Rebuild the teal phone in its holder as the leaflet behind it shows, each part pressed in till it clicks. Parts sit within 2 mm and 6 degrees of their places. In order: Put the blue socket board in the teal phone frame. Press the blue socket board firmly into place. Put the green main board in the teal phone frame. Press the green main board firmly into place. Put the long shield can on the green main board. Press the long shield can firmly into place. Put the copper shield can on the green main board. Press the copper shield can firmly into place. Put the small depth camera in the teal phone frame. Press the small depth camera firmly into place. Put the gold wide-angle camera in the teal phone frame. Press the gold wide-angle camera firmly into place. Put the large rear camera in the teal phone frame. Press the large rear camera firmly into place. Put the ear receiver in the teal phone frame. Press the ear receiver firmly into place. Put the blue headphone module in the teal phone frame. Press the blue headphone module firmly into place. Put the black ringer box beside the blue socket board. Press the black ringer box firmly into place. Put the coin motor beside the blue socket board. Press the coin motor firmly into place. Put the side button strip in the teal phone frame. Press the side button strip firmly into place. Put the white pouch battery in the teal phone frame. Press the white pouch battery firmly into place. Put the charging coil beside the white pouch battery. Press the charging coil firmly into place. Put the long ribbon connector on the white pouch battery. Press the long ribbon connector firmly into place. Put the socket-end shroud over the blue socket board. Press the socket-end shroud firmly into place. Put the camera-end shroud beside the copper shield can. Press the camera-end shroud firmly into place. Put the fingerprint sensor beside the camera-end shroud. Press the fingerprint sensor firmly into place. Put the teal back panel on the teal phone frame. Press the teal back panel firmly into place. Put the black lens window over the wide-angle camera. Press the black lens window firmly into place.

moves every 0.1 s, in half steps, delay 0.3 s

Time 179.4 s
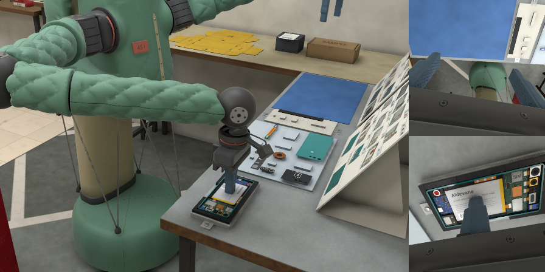C528 R519645456500600500454500411000e393578458 L608573610500600500440500420110e595550731

R571462597
R575480600500498500500
R578492601
R577502599
R572508595e603496518
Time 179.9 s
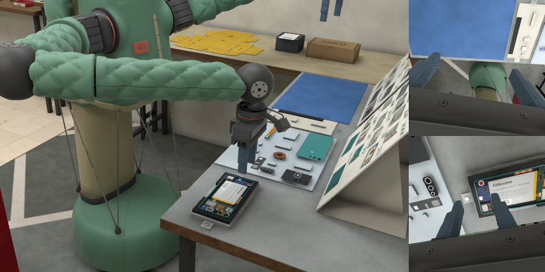C528 R531635472500600500454500411045e405572458 L608573610500600500440500420110e595550732

R560516583
R547520568
R532526546
R521524527
R508516514
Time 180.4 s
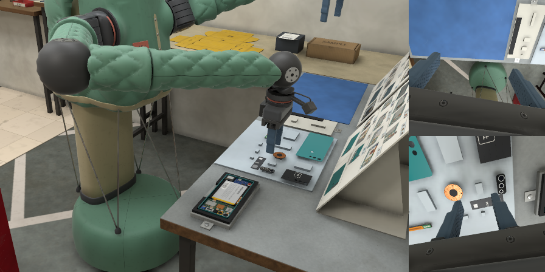C528 R551636497500600500455500411045e429570462 L608573610500600500440500420110e595550731

hold
hold
hold
hold
hold
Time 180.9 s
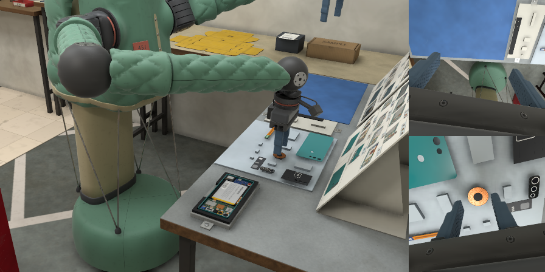C528 R556642505500600500455500411045e437572463 L608573610500600500440500420110e595550732

R498498497
R495498496
hold
hold
hold
R498510501
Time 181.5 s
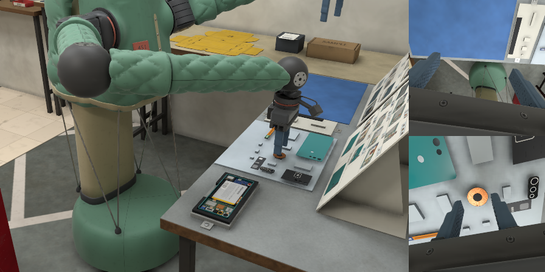C528 R556642504500600500455500411045e437572463 L608573610500600500440500420110e595550732

R499522498
R497524499
R497518499
hold
hold
R498496501500500500497
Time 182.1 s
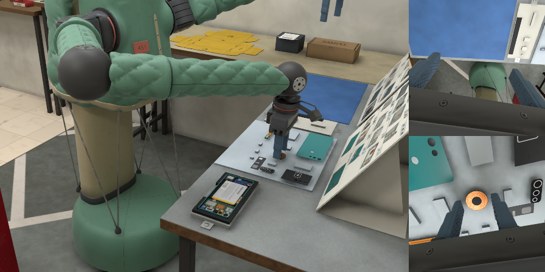C528 R556646504500600500455500411045e437575463 L608573610500600500440500420110e595550732

hold
R497498499500500500497
hold
R497498499500500500497
hold
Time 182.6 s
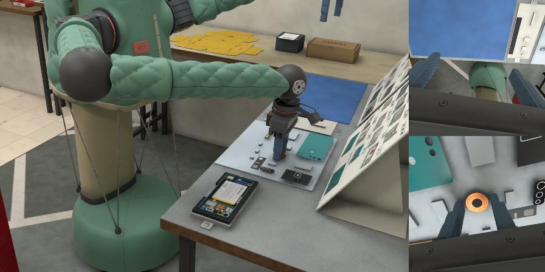C528 R556647504500600500455500411042e437575463 L608573610500600500440500420110e595550732

R498496501500500500497
hold
R497496499
R497494499
R497488499
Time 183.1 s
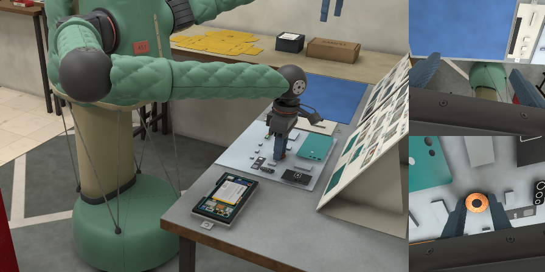C528 R556647504500600500455500411035e437575463 L608573610500600500440500420110e595550732

R497480499
R497474499
R498474501e509490504
R498478501
R497486499
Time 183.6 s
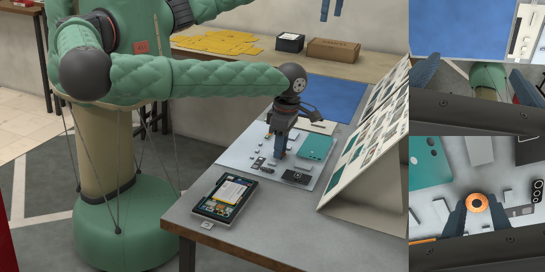C528 R556645504500600500455500411035e437574463 L608573610500600500440500420110e595550732

hold
hold
hold
R487486489
R475474473
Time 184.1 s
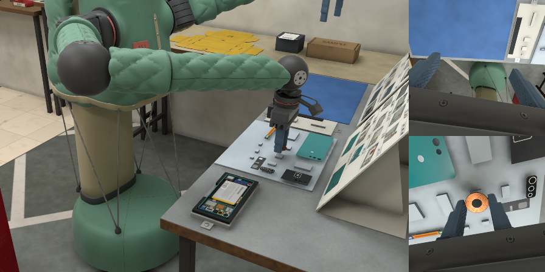C528 R556641504500600500455500411035e437571464 L608573610500600500440500420110e595550732

R452468447
R434474427
R420480410e415506482
R417488405e413504486
R414496402
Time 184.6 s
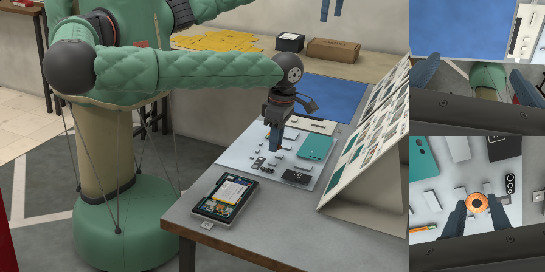C528 R549636496500600500455500411035e430571462 L608573610500600500440500420110e595550732

R417504402
R424510410
R430516420e438518497
R446522439e458512499
R460522456
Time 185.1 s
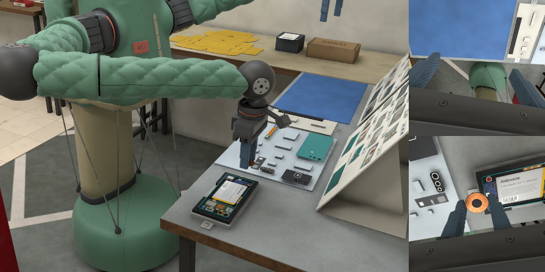C528 R528635471500600500455500411035e404573458 L608573610500600500440500420110e595550732

R476524475
R488522488
R495520496
R497514499
R498506501
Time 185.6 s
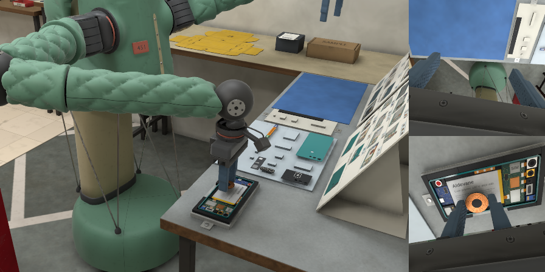C528 R517642458500600500455500411035e390576458 L608573610500600500440500420110e595550732

hold
hold
R500498504
R500498507
hold
R499498503
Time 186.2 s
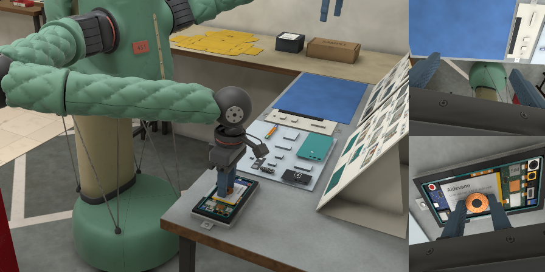C528 R516645457500600500455500411035e390578458 L608573610500600500440500420110e595550731

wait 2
R499498503500502500504
hold
R498496501
R497490499
R499488498
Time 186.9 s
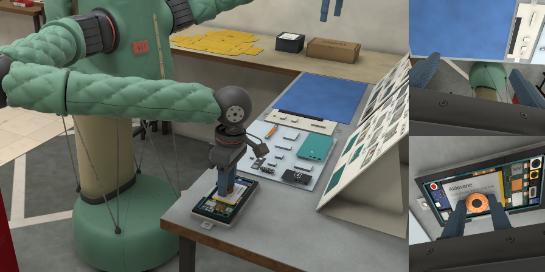C528 R517645458500600500454500411039e390578458 L608573610500600500440500420110e595550731

hold
R498496501
hold
hold
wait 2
R500496504
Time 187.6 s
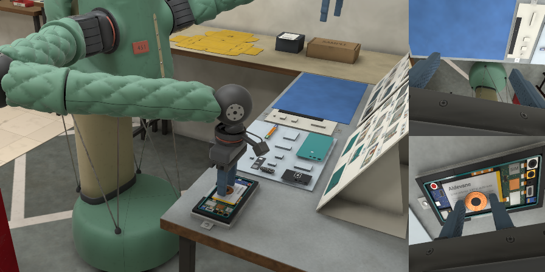C528 R516644457500600500454500411039e390577458 L608573610500600500440500420110e595550732

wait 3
R498498501500500500461
hold
R499498503
hold
hold
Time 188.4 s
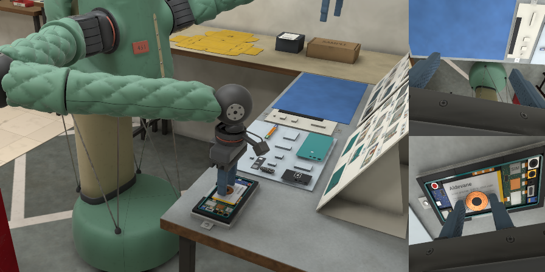C528 R517644457500600500454500411028e390577458 L608573610500600500440500420110e595550732

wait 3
R498498501
R498502501
R498506501
R499510503
R499514503
R498522501
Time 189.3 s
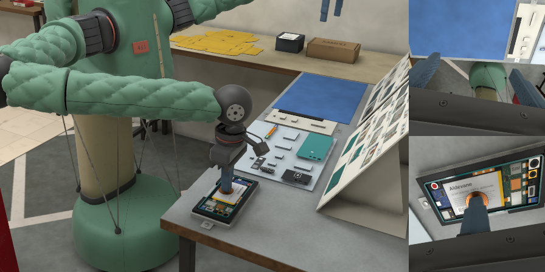C528 R517644458500600500454500411000e390578458 L608573610500600500440500420110e595550732

R498524501
hold
hold
R500502504
R503484512500496500519
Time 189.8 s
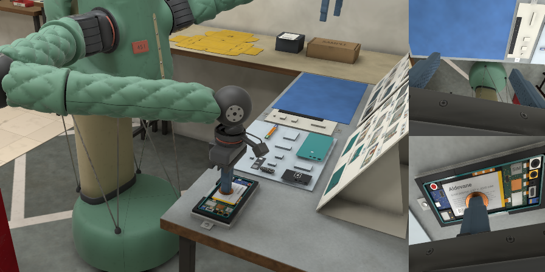C528 R517645458500600500454500411000e390578458 L608573610500600500440500420110e595550731

R516466539499478498500e523484500
R528452567501460497500e542478501
R538454589500448500500e556482500
R543468597500444500500e570488501
R544480599500444500500e573492501
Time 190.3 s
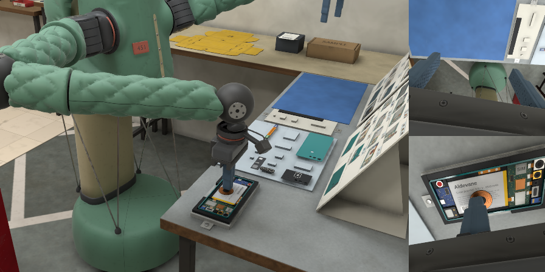C528 R518642461500600500460500409006e392577458 L608574609500600500440500420110e595550731

R545486601500444500500e576492504
R546490603500444500500e582496505
R547490604502444499500e587494509
R546494603502444499500
R545496601500446500500
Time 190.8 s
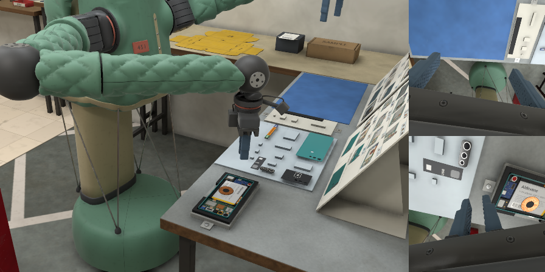C528 R530635485500600499508499400019e406572458 L608573610500600500440500420110e595550732

R545500601500446500500
R546504603502446499500e593502520
R545510601502446499500e596504525
R544512599500446500500e594510526
R537516587500454500500e585514527
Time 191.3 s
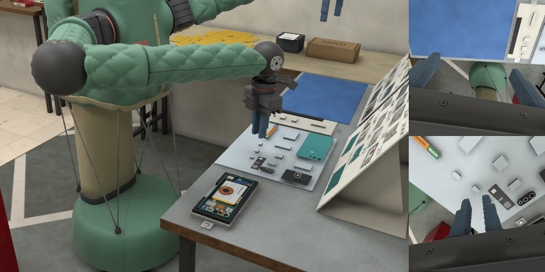C528 R543634513500600499557500418019e427571461 L608573610500600500440500420110e595550732

R529516569502464499500
R521520552502476499500
R515520538500488500500
R507512519500496500500
hold
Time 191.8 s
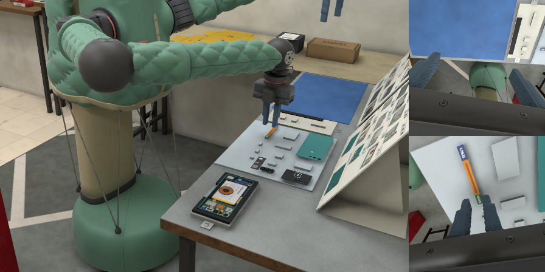C528 R554638536500600500586500450019e448571467 L608573610500600500440500420110e595550731

hold
hold
hold
R497498499
R496498498
hold
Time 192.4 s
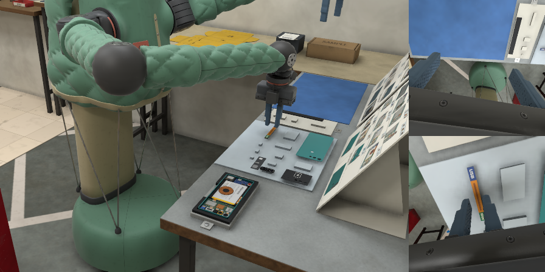C528 R556641542500600500589500455019e453573469 L608573610500600500440500420110e595550731

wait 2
R497510499
R499522498
R500524500
R500516500
R497508499
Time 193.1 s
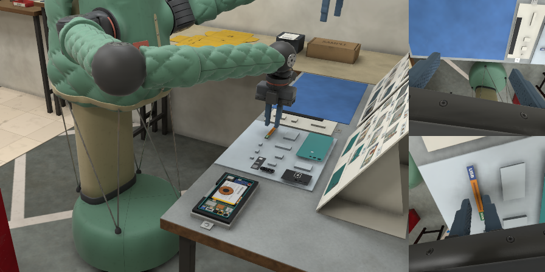C528 R556642541500600500589500455019e453574469 L608573610500600500440500420110e595550731

hold
hold
R498498501500500500497
R498498501500500500496
hold
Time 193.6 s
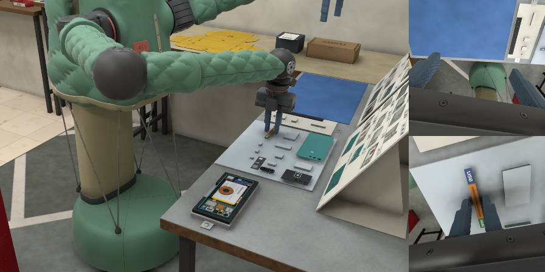C528 R556647541500600500589500455019e453576469 L608573610500600500440500420110e595550731

R497498499500500500497
hold
R497496499499500498497
hold
hold
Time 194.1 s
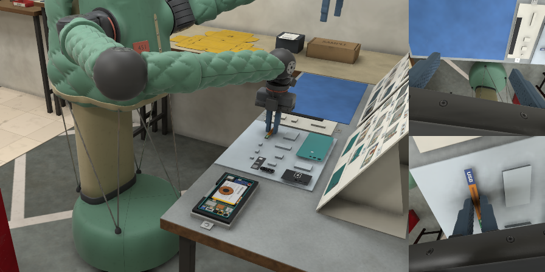C528 R556647541499600500589500455012e454576469 L608573610500600500440500420110e595550731

hold
R498494501
R498488501
R497480499
R496474500
R496474500
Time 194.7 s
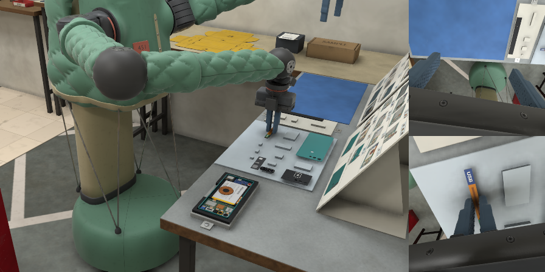C528 R556646541500600499589500455010e454576469 L608573610500600500440500420110e595550731

R497476499
hold
hold
R497498499
hold
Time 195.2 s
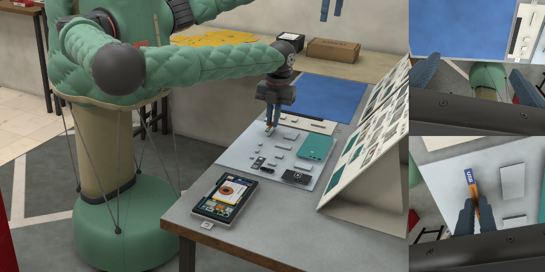C528 R556641541500600500589500455010e453573469 L608573610500600500440500420110e595550731

R496494498
R491486484e495494499
R484478465
R472474433502500499500
R460476405
R453480384
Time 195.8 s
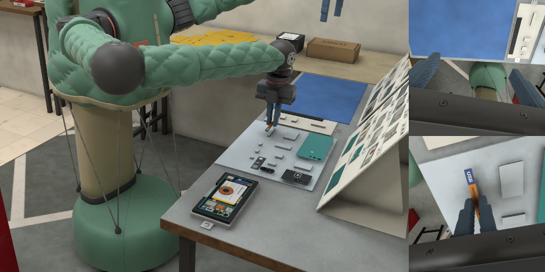C528 R556640540500600499589500455010e452572469 L608573610500600500440500420110e595550731

R451486381e416506475
R450490379e419504480
R449492374e420512482
R449496377e425514486
R450500379
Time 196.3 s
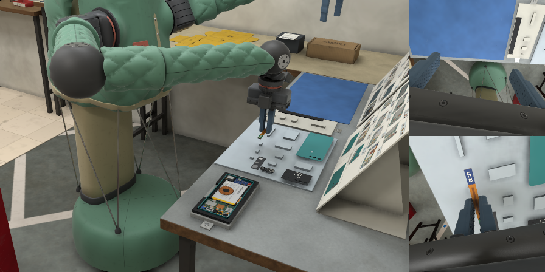C528 R546635515501600501589500455010e431572462 L608573610500600500440500420110e595550732

R448504375
R450506376498500501500
R453510384e451514496
R459514399e464510498
R466516418
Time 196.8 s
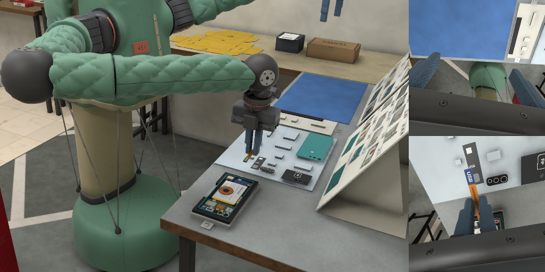C528 R533635482501600501589500455010e408575458 L608573610500600500440500420110e595550732

R474518441
R484520461
R490520478
R495518491
R497514499
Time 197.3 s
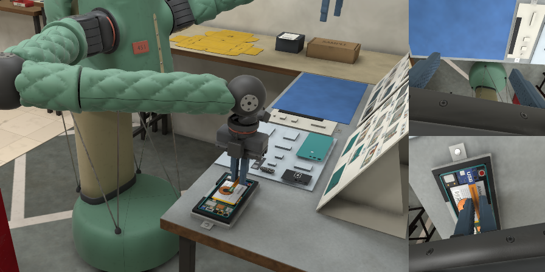C528 R523639458500600500589500455010e396578457 L608573610500600500440500420110e595550732

hold
hold
hold
hold
hold
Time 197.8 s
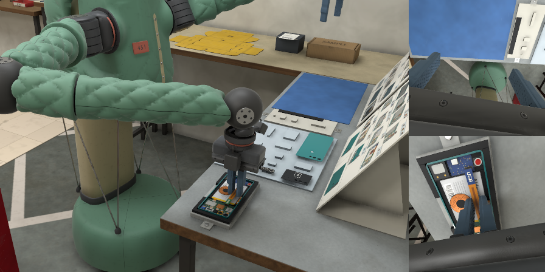C528 R522644454500600500589500455010e395580457 L608573610500600500440500420110e595550732

R502496503
hold
hold
hold
hold
R498498501
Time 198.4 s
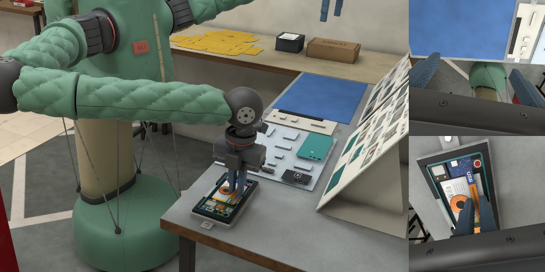C528 R522644455500600500589500455010e395580457 L608573610500600500440500420110e595550732

hold
R498500501
hold
R499498503500500500504
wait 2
R498498501
hold
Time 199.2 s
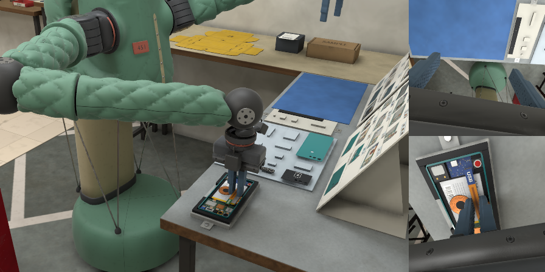C528 R522644455500600500589500455010e395580457 L608573610500600500440500420110e595550732

R498494501
R498490501
hold
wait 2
R503496501500500500487
R504498500
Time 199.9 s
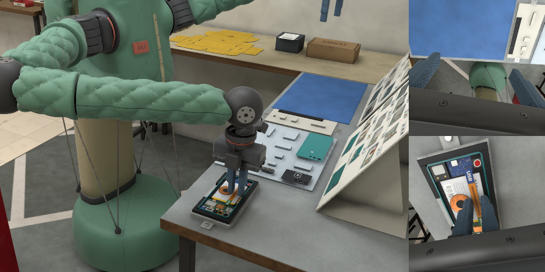C528 R522644455500600500589500455014e395580457 L608573610500600500440500420110e595550732

R504502500
R500504500
R498508501
R498512501
R498518501
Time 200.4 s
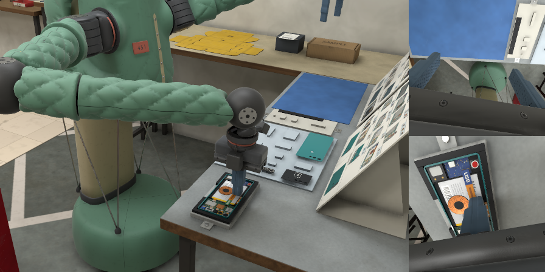C528 R523644454500600500589500455000e396580457 L608573610500600500440500420110e595550732

R498522501
R498524501
hold
hold
R498504501
